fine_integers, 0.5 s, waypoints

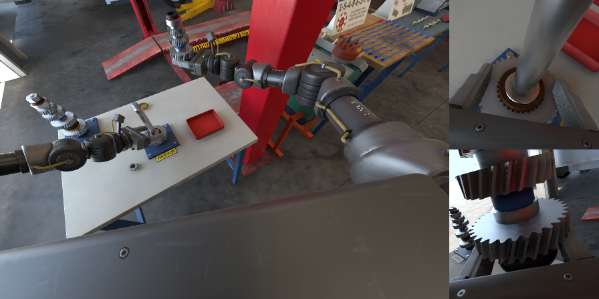R 760 55 281, 50 86 1, 86 -50 0, 63. L 569 230 77, 64 -54 -55, -64 -77 0, 75. Base. Camera 120 -11 612, 49 -9 -87, -17 -98 0
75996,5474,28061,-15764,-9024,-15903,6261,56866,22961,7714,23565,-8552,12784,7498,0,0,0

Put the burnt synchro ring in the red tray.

75730,5481,28791,-15667,-9006,-15992,5287,56614,22986,7900,23575,-8535,12743,2658,-1,0,3
